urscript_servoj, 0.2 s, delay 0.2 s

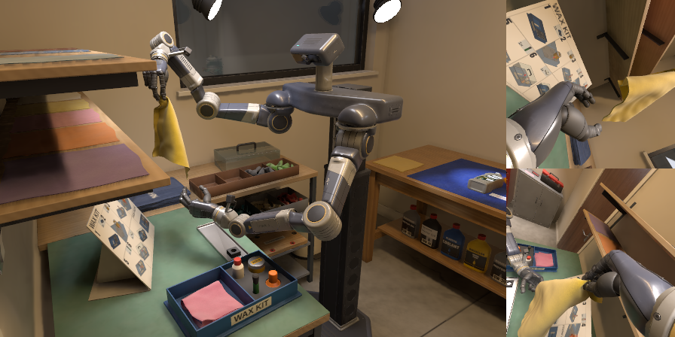R joints 32 106 -18 40 81 -111 -37, 562 -254 1380, 12 20 -97, 51 83 23, 0, tips 15 39 126, 25 50 126, 2 49 126, -10 43 56, -22 42 51. L joints 19 53 -100 69 52 34 108, 514 -155 1044, -17 -93 33, -98 19 3, 44, tips 15 -17 124, 24 -76 126, 7 -76 125, -10 -40 66, -21 -39 60. Torso joints 617. Base. Camera 955 988 1576, -49 -80 -35, -85 53 -3
servoj([0.5575, 1.8569, -0.3089, 0.7059, 1.4156, -1.9419, -0.6409]) # right
rq_move(255) # right
set_thumb([0.015, 0.039, 0.126]) # right
set_index([0.025, 0.050, 0.126]) # right
set_middle([0.002, 0.049, 0.126]) # right
set_ring([-0.010, 0.043, 0.056]) # right
set_little([-0.022, 0.042, 0.051]) # right
servoj([0.3373, 0.9226, -1.7410, 1.2097, 0.9094, 0.5973, 1.8783]) # left
rq_move(139) # left
set_thumb([0.015, -0.017, 0.124]) # left
set_index([0.024, -0.076, 0.126]) # left
set_middle([0.007, -0.076, 0.125]) # left
set_ring([-0.010, -0.040, 0.066]) # left
set_little([-0.021, -0.039, 0.060]) # left
set_torso([0.617])
set_base([0.000, 0.000, 0.0000])

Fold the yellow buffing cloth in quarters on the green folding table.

servoj([0.5476, 1.8785, -0.2587, 0.6606, 1.3695, -1.9589, -0.6666]) # right
set_thumb([0.018, 0.066, 0.115]) # right
set_index([0.020, 0.038, 0.121]) # right
set_middle([0.005, 0.038, 0.120]) # right
set_ring([-0.011, 0.043, 0.056]) # right
set_little([-0.021, 0.041, 0.051]) # right
servoj([0.1376, 0.8916, -1.6709, 0.9925, 0.9059, 0.8152, 1.9758]) # left
set_middle([0.007, -0.077, 0.125]) # left
set_little([-0.021, -0.039, 0.059]) # left
set_base([0.000, 0.000, 0.0002])
